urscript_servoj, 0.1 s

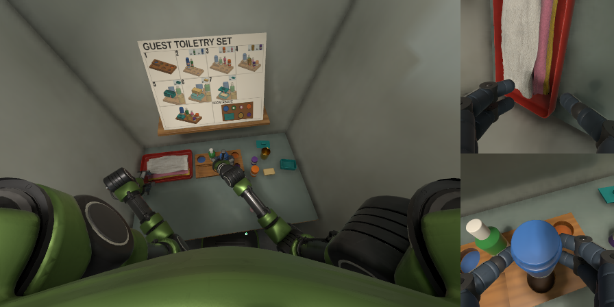R joints -38 -7 102 6 -36 113, 515 37 929, 74 -8 -67, -11 -99 1, 45, tips 0 -32 145, 12 31 146, -12 31 146. L joints 43 -11 117 -2 -108 -35, 381 442 923, 60 9 -80, -79 -12 -60, 53, tips 0 36 146, 12 -34 147, -12 -34 147. Torso joints 722. Base. Head 0 60. Camera 98 1 1711, 50 0 -87, 0 -100 0
servoj([-0.6642, -0.1300, 1.7873, 0.1077, -0.6336, 1.9682]) # right
rq_move(163) # right
set_thumb([0.000, -0.032, 0.145]) # right
set_index([0.012, 0.031, 0.146]) # right
set_middle([-0.012, 0.031, 0.146]) # right
servoj([0.7548, -0.1919, 2.0342, -0.0298, -1.8828, -0.6171]) # left
rq_move(148) # left
set_thumb([0.000, 0.036, 0.146]) # left
set_index([0.012, -0.034, 0.147]) # left
set_middle([-0.012, -0.034, 0.147]) # left
set_torso([0.722])
set_base([0.000, 0.000, 0.0000])
set_head([0.0015, 1.0509])

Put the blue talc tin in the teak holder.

servoj([-0.7501, -0.0997, 1.7568, 0.0496, -0.6287, 2.0391]) # right
rq_move(193) # right
set_thumb([0.000, -0.022, 0.143]) # right
set_index([0.012, 0.021, 0.144]) # right
set_middle([-0.012, 0.023, 0.145]) # right
rq_move(147) # left
set_thumb([0.000, 0.035, 0.146]) # left
set_base([0.000, 0.000, -0.0005])
set_head([0.0040, 1.0507])
